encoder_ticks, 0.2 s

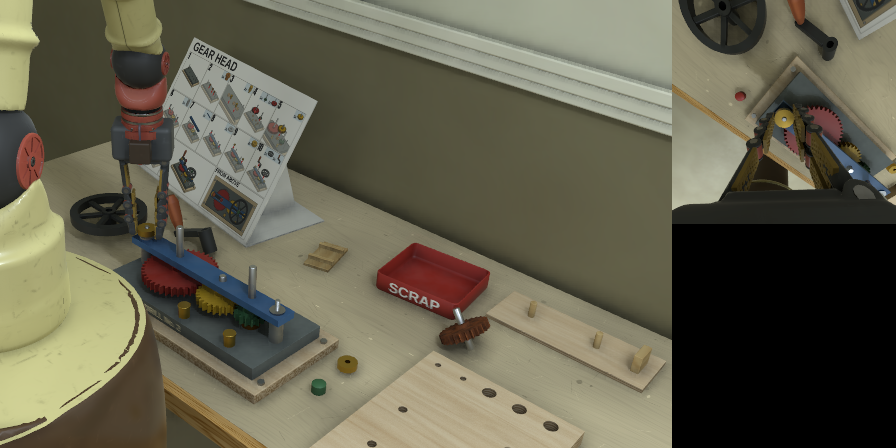R joints -26 19 39 98 0 24 169, 481 216 120, 1 0 -100, 60 -80 0, 30. Torso joints 382. Base. Camera -412 -665 823, 76 44 -48, 54 -84 8
1756,2261,2490,3162,2044,2317,3973,30,382,0,0,2048

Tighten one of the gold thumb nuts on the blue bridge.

1756,2263,2490,3160,2045,2318,3879,45,382,0,0,2048
